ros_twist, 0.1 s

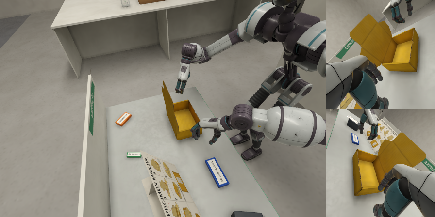R 679 -132 143, 11 -4 -99, 70 71 5, 42, tips 21 27 153, 30 89 155, 5 89 154. L 741 279 140, 20 6 -98, -62 78 -8, 52, tips 21 -22 153, 30 -94 155, 6 -94 154. Base. Camera 1062 719 904, -19 -68 -71, -94 34 -8

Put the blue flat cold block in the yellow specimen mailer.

right_twist: {linear: {x: -0.046, y: -0.056, z: -0.003}, angular: {x: 0.19, y: 0.26, z: -0.70}}
right_gripper: {position: 0.042}
right_thumb: {thumb_x: 0.000, thumb_y: 0.000, thumb_z: 0.000}
right_index: {index_x: 0.000, index_y: 0.000, index_z: 0.000}
right_middle: {middle_x: 0.000, middle_y: 0.000, middle_z: 0.000}
left_twist: {linear: {x: -0.011, y: 0.205, z: -0.012}, angular: {x: -0.21, y: 0.28, z: 1.31}}
left_gripper: {position: 0.056}
left_thumb: {thumb_x: -0.001, thumb_y: 0.018, thumb_z: 0.001}
left_index: {index_x: 0.000, index_y: -0.016, index_z: 0.000}
left_middle: {middle_x: 0.000, middle_y: -0.016, middle_z: 0.000}
cmd_vel: {linear: {x: 0.000, y: 0.000}, angular: {z: 0.00}}
